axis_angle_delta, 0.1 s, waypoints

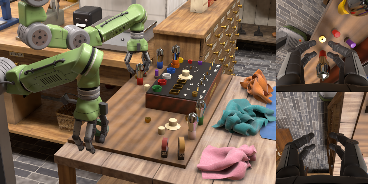R 503 -179 152, 0 0 -100, 0 100 0, 40, tips 18 -28 146, 18 28 146, -18 28 146, -18 -28 146. L 338 569 65, 3 -6 -100, 86 51 0, 31, tips 18 23 146, 18 -23 147, -18 -24 146, -18 24 146. Base. Camera 1036 -1121 821, -34 84 -43, 93 38 0

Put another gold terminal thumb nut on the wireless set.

right position: 0.0 0.0 0.0; rotation: 0.62 -0.78 -0.03 0.1; gripper: 4.0; thumb: 0.0 0.0 0.0; index: 0.0 0.0 0.0; middle: 0.0 0.0 0.0; ring: 0.0 0.0 0.0
left position: 0.0 0.1 -0.2; rotation: 0.98 0.18 -0.10 0.1; thumb: 0.0 0.0 0.0; index: 0.0 0.0 0.0; middle: 0.0 0.0 0.0; ring: 0.0 0.0 0.0
base: 0.0 0.0 0.0
